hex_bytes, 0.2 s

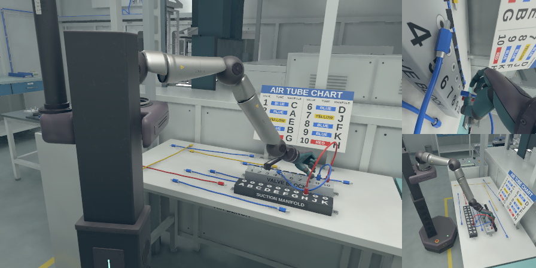R 487 492 1076, 72 63 -29, 42 -7 90, 15, tips 18 26 106, 17 68 107, 6 44 78, -10 41 68, -21 40 59. Base. Camera 554, 1 29 96, 100 -2 0

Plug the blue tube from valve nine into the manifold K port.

8367E86218BF9418B8D7A8008008008008008008008008008008008008057F3803800800800
